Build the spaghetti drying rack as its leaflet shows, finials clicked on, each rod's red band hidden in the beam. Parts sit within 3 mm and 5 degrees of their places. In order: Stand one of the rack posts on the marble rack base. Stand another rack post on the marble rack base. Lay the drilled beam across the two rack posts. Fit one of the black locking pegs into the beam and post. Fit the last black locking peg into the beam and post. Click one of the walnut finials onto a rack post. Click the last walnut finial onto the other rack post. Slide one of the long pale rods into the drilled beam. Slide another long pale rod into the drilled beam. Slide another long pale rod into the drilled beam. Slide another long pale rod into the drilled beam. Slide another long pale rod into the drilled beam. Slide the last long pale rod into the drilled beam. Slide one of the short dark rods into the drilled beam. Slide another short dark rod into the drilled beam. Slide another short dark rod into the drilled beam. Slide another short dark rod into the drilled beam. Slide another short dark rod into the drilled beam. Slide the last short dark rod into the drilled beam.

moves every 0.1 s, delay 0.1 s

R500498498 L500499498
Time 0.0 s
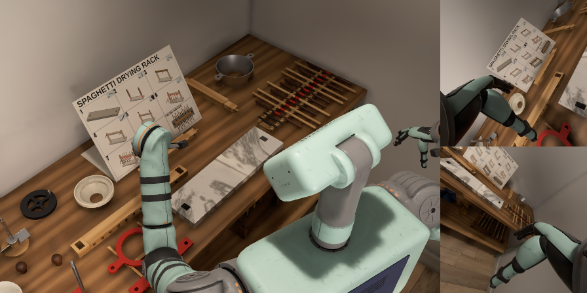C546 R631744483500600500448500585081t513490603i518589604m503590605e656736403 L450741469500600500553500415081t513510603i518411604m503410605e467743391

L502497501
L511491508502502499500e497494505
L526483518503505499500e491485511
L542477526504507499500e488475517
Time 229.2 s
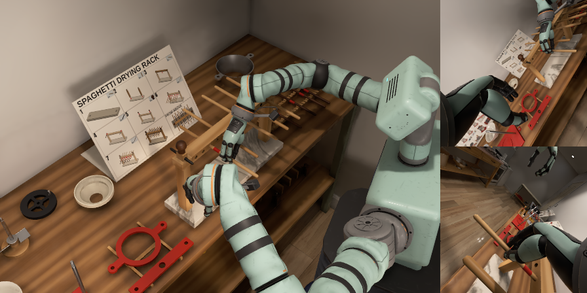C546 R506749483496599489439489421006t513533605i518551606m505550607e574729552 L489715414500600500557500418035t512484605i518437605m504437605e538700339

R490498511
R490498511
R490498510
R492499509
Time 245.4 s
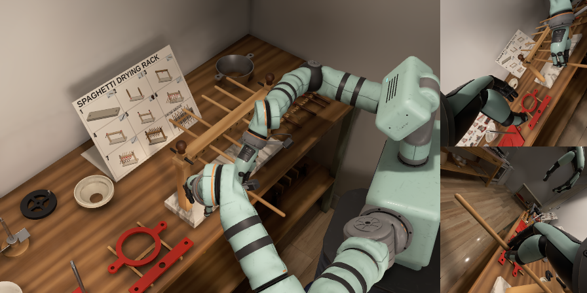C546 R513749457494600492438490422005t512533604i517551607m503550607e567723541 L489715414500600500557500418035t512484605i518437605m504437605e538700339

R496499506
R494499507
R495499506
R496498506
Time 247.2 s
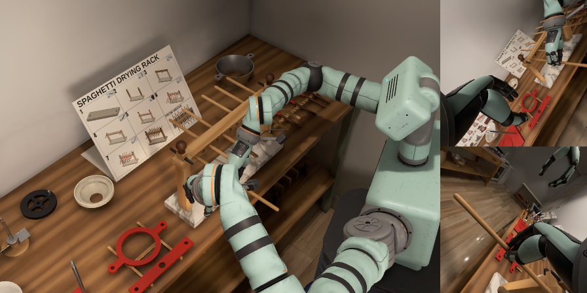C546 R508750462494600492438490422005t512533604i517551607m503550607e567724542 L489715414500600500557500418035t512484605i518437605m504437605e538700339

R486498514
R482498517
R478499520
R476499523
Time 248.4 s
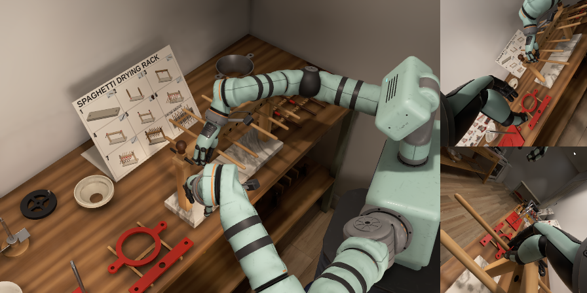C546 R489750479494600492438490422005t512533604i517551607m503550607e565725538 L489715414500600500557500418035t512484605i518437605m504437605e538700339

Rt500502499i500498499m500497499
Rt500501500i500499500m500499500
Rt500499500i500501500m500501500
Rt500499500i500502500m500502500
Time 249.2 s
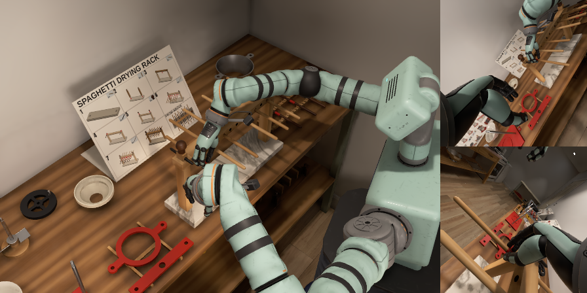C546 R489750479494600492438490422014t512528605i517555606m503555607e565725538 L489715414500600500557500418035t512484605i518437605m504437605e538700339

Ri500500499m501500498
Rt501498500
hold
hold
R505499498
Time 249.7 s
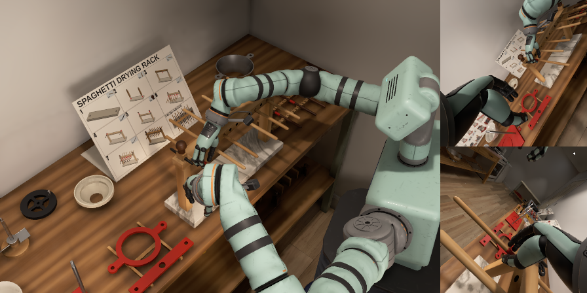C546 R489750479494600492438490422018t513524605i517555606m504555605e565725538 L489715414500600500557500418035t512484605i518437605m504437605e538700339

R510499493i501499500
R515500488
R518500485i500499500
R517500485
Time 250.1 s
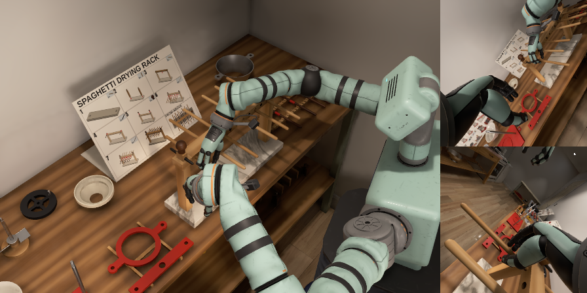C546 R494750474494600492438490422018t513524605i518554606m504555605e566726540 L489715414500600500557500418035t512484605i518437605m504437605e538700339

R513500489
R508500494
hold
hold
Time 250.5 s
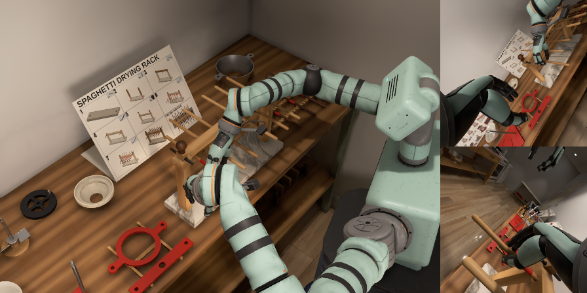C546 R497751471494600492438490422018t513524605i518554605m504555605e566726541 L489715414500600500557500418035t512484605i518437605m504437605e538700339

hold
R502498500
R502497500
hold
hold
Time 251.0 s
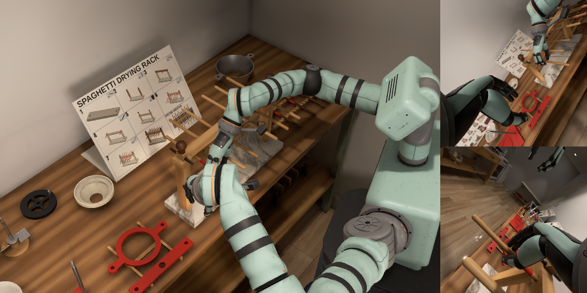C546 R497750471494600492438490422018t513524605i517554605m504555605e566726540 L489715414500600500557500418035t512484605i518437605m504437605e538700339

hold
Rt500505500i501497500m499497500
hold
Rt500505500
Rt501506499i500498500m500497500
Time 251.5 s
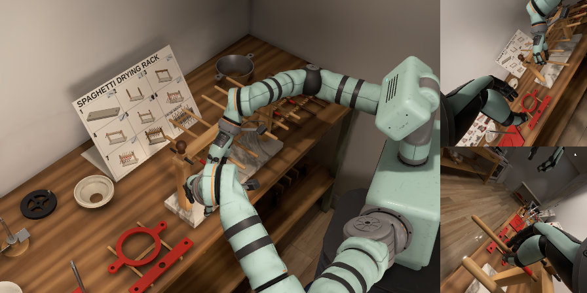C546 R497750471494600492438490422011t513529605i518551606m503552605e566726540 L489715414500600500557500418035t512484605i518437605m504437605e538700339

Rt501506499i500498500
Rt501507499i500498500m501497500
Rt501508498
Rt500508498i499498500m501497500
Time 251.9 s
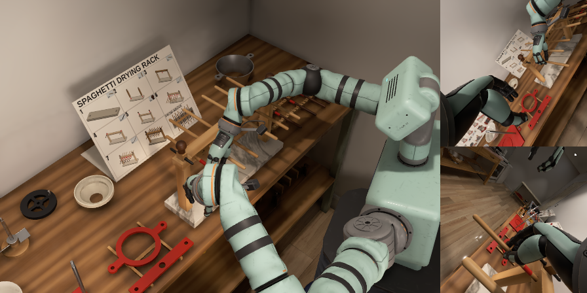C546 R497750471494600492438490422006t513532605i519551606m504551606e566726540 L489715414500600500557500418035t512484605i518437605m504437605e538700339

Rt500508498
Rt499508497m500497500
Rt499509497
hold
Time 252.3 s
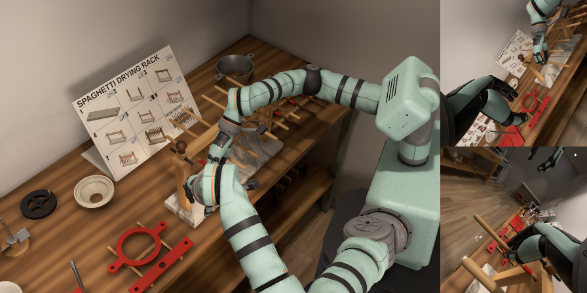C546 R497750471494600492438490422006t513534604i518552607m504551607e566726540 L489715414500600500557500418035t512484605i518437605m504437605e538700339

hold
R502497502499499499500
R502496503498498498500
R498497506498498499500
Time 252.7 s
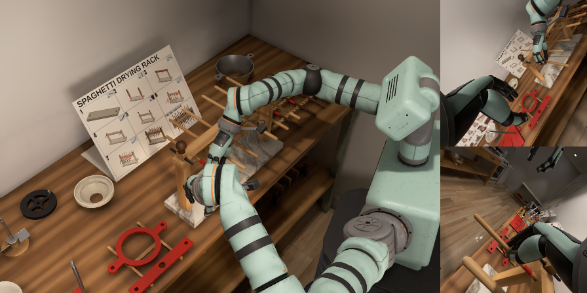C546 R497750471496599490439490421006t512534604i518553607m504552608e566726541 L489715414500600500557500418035t512484605i518437605m504437605e538700339

R493498508
R491498510500500500500
R490498510
R490499510
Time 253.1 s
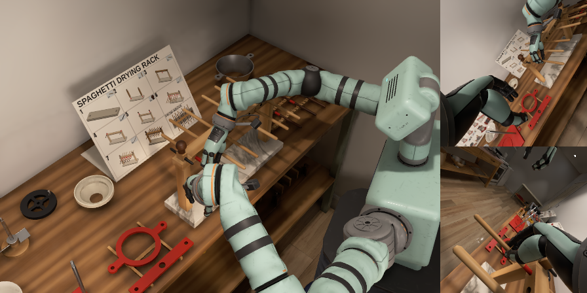C546 R493750475497599490440490421006t512534604i518553607m504552608e565726539 L489715414500600500557500418035t512484605i518437605m504437605e538700339

R490499510
R492498510
R494498508
hold
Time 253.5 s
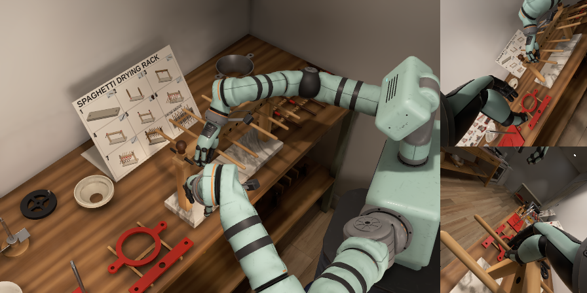C546 R489750479497599490440490421006t512534604i518553607m504552608e564726537 L489715414500600500557500418035t512484605i518437605m504437605e538700339

hold
hold
Rt500501499i500498499m500498499
Rt501500500i500499500m500499500
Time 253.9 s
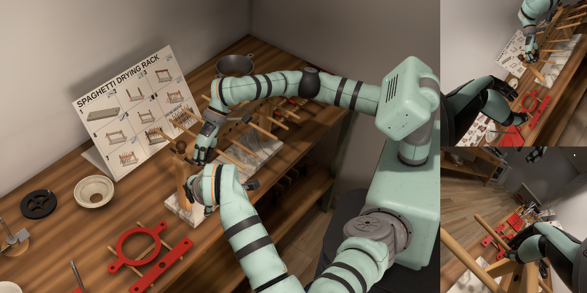C546 R488750479496599490440490421006t512534604i518553607m504552608e564726537 L489715414500600500557500418035t512484605i518437605m504437605e538700339

Rt500499500i500501500m500501500
Rt500499500i500502500m500502500
Rt500499500i500503500m500503500
Rt500498500i500503500m500503500
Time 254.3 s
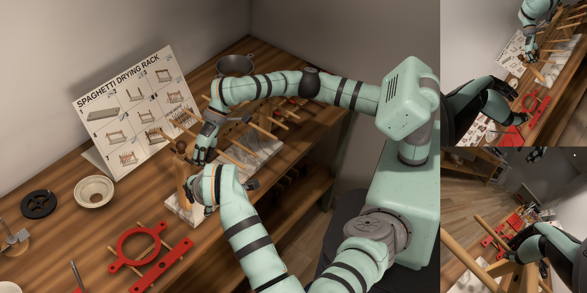C546 R488750479496599490440490421010t513532605i518555607m504554608e564726537 L489715414500600500557500418035t512484605i518437605m504437605e538700339

Rt500493500i500503499m500504499
Ri500500499m500501498
Ri500499499m500499498
Ri500498500
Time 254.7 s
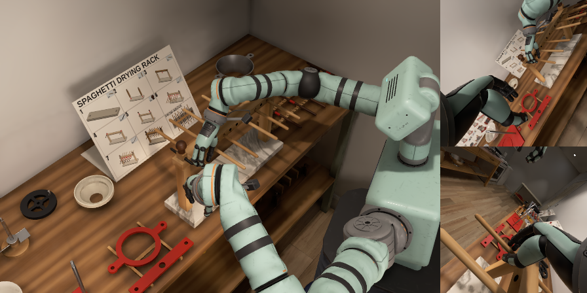C546 R488750479496599490440490421018t513526605i518556606m504556606e564726537 L489715414500600500557500418035t512484605i518437605m504437605e538700339

R501493501
R501482501i500499500m500499500
R505474504
R511472511
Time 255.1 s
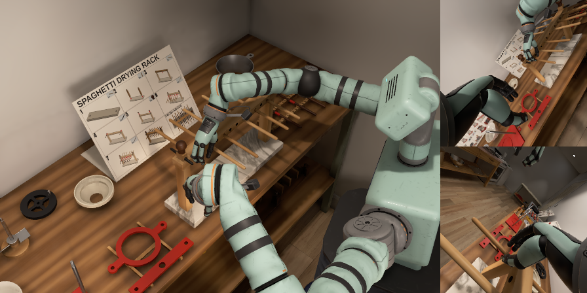C546 R489744480496599490440490421017t513525604i518554606m504554605e564723537 L488715414500600500557500418035t512484605i518437605m504437605e538700339

R519472520501503501500
R527472531501508501500
R534473539502514502500
R538475544503521503500
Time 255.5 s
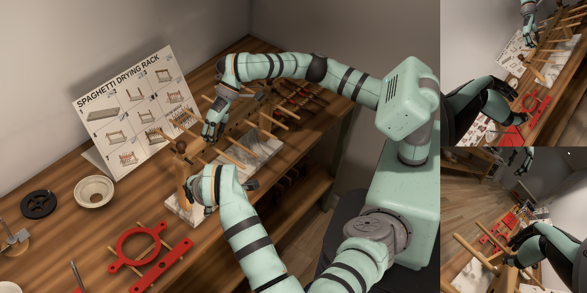C546 R499732492493599493431490428017t513525604i518554606m504554605e574716551 L488715414500600500557500418035t512484605i518437605m504437605e538700339

R540477546504524503500
R540480548504525503500
R540483549504526504500
R539486550504526504500
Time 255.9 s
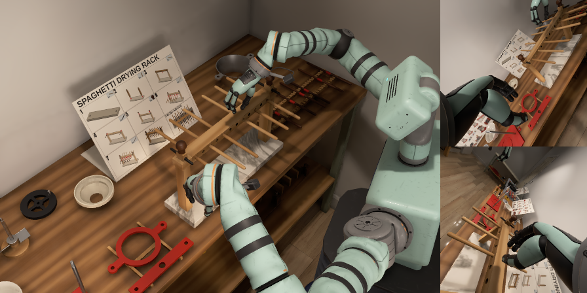C546 R515724513485599502410487458017t513525604i518554606m504554605e596707567 L489715414500600500557500418035t512484605i518437605m504437605e538700339

R538489551504526503500
R537492551504526503500
R536496551505526503500
R534500551504525503500
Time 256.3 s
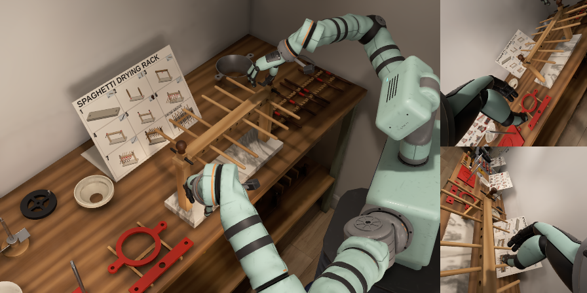C546 R530721536482597515402483495017t513525604i518554606m504554605e619702574 L489715414500600500557500418035t512484605i518437605m504437605e538700339

R532504551504525503500
R530509552505525503500
R528514552505525504500
R527519552504526504500
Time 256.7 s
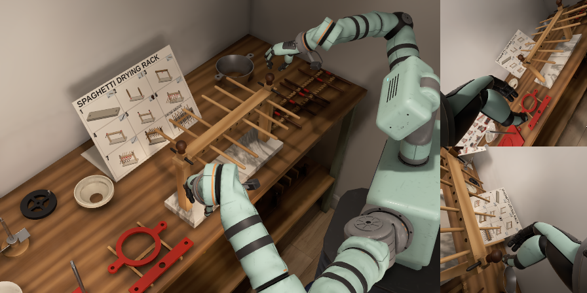C546 R543725559484595527408476529017t513525604i518554606m504554605e637701575 L489715414500600500557500418035t512484605i518437605m504437605e538700339

R527524552504526504500
R526528551505526504500
R525531549505527504500
R524533548505527504500
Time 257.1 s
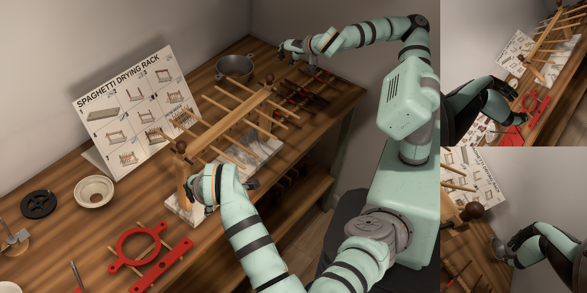C546 R554737581490592537427468561017t513525604i518554606m504554605e647703574 L489715414500600500557500418035t512484605i518437605m504437605e538700339

R525535548505526504500
R526535547505526504500
R527535545505527504500
R528536544505527504500
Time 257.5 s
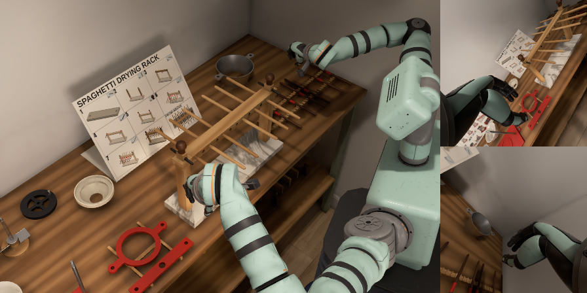C546 R564752602501589545458460581017t513525605i518554606m504554605e647707575 L489715414500600500557500418035t512484605i518437605m504437605e538700339

R530536544505526504500
R532535544505526504500
R533534543505527504500e486516505
R533534542505527504500
